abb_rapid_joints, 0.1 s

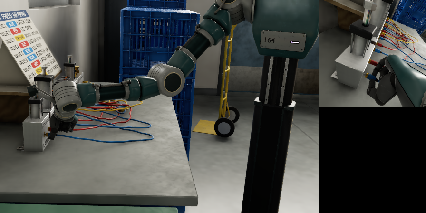R joints 37 22 29 46 -46 -93 123, 451 -614 40, 9 -32 -94, -90 -44 6, 1, tips 18 35 106, 18 57 108, 6 45 62, -10 44 56, -22 42 50. Torso joints 762. Base. Camera 1324 164 492, -87 -40 -28, -43 90 5
MoveAbsJ [37.0,22.4,29.3,45.8,-45.8,-92.9,123.3], vmax, fine, tool0;
g_MoveTo 1.1;
Set_thumb [17.7,34.8,105.8];
Set_index [18.4,56.9,107.9];
Set_middle [6.2,44.9,62.1];
Set_ring [-10.0,43.5,55.5];
Set_little [-22.0,41.8,50.5];
Set_torso [761.6];
Set_base [0.0,0.0,0.0];

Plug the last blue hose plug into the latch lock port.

MoveAbsJ [37.4,22.6,29.2,45.2,-45.8,-92.5,123.4], vmax, fine, tool0;
g_MoveTo 0.0;
Set_thumb [21.6,56.8,91.8];
Set_index [23.9,35.9,91.9];
Set_middle [6.2,45.0,62.2];
Set_ring [-10.1,43.7,55.4];
Set_little [-22.1,42.4,49.9];
Set_base [0.1,0.0,0.0];
